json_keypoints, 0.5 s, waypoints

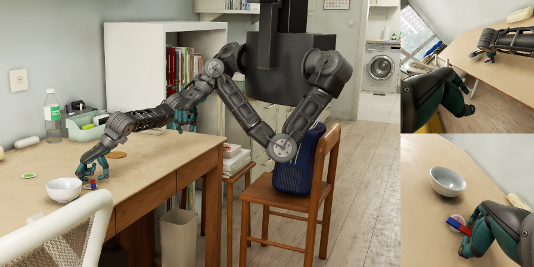R 720 -222 10, 0 2 -100, 91 -41 -1, 18, tips 17 23 106, 17 70 108, 6 43 74, -10 40 66. L 458 -36 196, 0 0 -100, -100 0 0, 17, tips 15 -24 124, 15 -69 125, 6 -44 74, -10 -41 66. Base. Camera 1408 1173 579, -62 -74 -25, -77 64 1
{"right": {"points": [720.2, -224.3, 130.4, 702.7, -214.4, 10.6, 737.7, -229.9, 10.3], "thumb": [17.0, 23.4, 106.1], "index": [17.0, 69.8, 107.6], "middle": [6.4, 43.5, 74.1], "ring": [-9.9, 40.3, 65.6]}, "left": {"points": [458.3, -35.6, 316.3, 439.7, -35.6, 196.3, 477.0, -35.6, 196.3], "thumb": [14.9, -24.1, 124.4], "index": [15.1, -69.3, 125.3], "middle": [6.4, -43.5, 74.1], "ring": [-9.7, -40.7, 66.4]}, "base": [0.0, 0.0, 0.000]}

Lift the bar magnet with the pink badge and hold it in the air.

{"right": {"points": [719.6, -224.6, 119.4, 704.3, -215.5, -0.5, 735.5, -229.3, -0.7], "thumb": [17.0, 28.4, 106.1], "index": [17.0, 64.8, 107.6], "middle": [6.4, 43.6, 73.6], "ring": [-9.9, 40.2, 65.5]}, "left": {"points": [458.4, -35.6, 316.1, 440.0, -35.5, 196.1, 476.7, -35.5, 196.1], "thumb": [15.3, -24.1, 124.0], "index": [15.6, -69.6, 124.9], "middle": [6.6, -43.5, 74.6], "ring": [-9.7, -40.7, 66.5]}, "base": [-0.2, -0.1, 0.000]}
